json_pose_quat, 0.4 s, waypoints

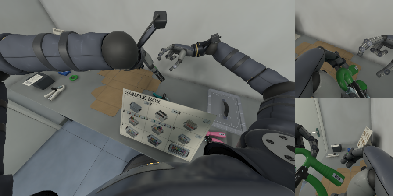R 516 -208 330, -28 77 -58, 75 55 37, 65, tips 15 7 124, 23 87 126, 6 86 125, -10 41 64, -22 40 58. L 454 -120 368, 12 -59 -80, -99 -17 -2, 51, tips 15 -12 124, 24 -76 126, 5 -79 126, -10 -42 56, -22 -42 51. Base. Camera 122 -17 621, 57 -14 -81, -24 -97 0
{"right": {"position": [0.516, -0.208, 0.330], "rotation": [0.305, -0.324, -0.827, -0.344], "gripper": 0.065, "thumb": [0.015, 0.007, 0.124], "index": [0.023, 0.087, 0.126], "middle": [0.006, 0.086, 0.125], "ring": [-0.010, 0.041, 0.064], "little": [-0.022, 0.040, 0.058]}, "left": {"position": [0.454, -0.120, 0.368], "rotation": [0.196, 0.723, -0.615, 0.248], "gripper": 0.051, "thumb": [0.015, -0.012, 0.124], "index": [0.024, -0.076, 0.126], "middle": [0.005, -0.079, 0.126], "ring": [-0.010, -0.042, 0.056], "little": [-0.022, -0.042, 0.051]}, "base": [0.000, 0.000, 0.000]}

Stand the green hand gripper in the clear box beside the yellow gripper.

{"right": {"position": [0.522, -0.271, 0.330], "rotation": [0.256, -0.216, -0.893, -0.300], "thumb": [0.015, 0.006, 0.124], "ring": [-0.010, 0.040, 0.066], "little": [-0.022, 0.040, 0.059]}, "left": {"position": [0.430, -0.093, 0.398], "rotation": [0.169, 0.677, -0.702, 0.143], "gripper": 0.037, "thumb": [0.016, -0.043, 0.117], "index": [0.022, -0.063, 0.123], "middle": [0.006, -0.062, 0.120], "ring": [-0.010, -0.043, 0.056]}}
